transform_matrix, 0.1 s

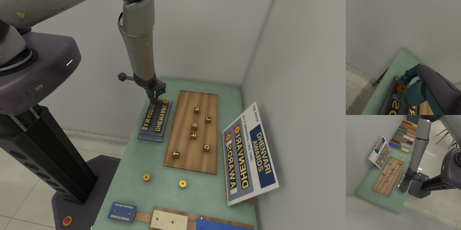R 328 293 50, 0 0 -100, -1 100 0, 17, tips 14 30 124, 24 60 126, 6 63 125, -10 40 62, -21 40 56. Base. Camera 546 -294 610, -14 67 -73, 98 22 1
matrix: -1.000 -0.010 -0.005 0.328 -0.010 1.000 -0.001 0.293 0.005 -0.001 -1.000 0.050; gripper: 0.017; thumb: 0.014 0.030 0.124; index: 0.024 0.060 0.126; middle: 0.006 0.063 0.125; ring: -0.010 0.040 0.062; little: -0.021 0.040 0.056
base: 0.000 0.000 0.000

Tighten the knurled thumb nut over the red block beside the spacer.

matrix: -0.954 0.299 0.001 0.332 0.299 0.954 -0.006 0.294 -0.003 -0.005 -1.000 0.051; gripper: 0.002; thumb: 0.016 0.046 0.119; index: 0.022 0.051 0.123; middle: 0.006 0.055 0.122; ring: -0.010 0.040 0.061; little: -0.020 0.040 0.055
